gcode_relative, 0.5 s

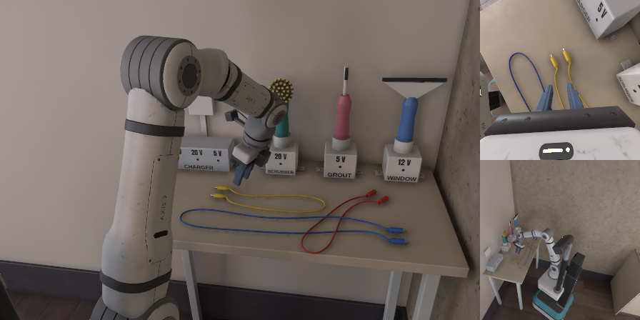R 537 114 83, -1 37 -93, 100 -1 -1, 28. Base. Camera -194 -415 648, 70 51 -49, 56 -83 -6

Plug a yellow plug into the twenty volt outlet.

G91 G1 X23.1 Y67.3 Z-14.9 A3.9 B-0.2 C16.3 S28.2
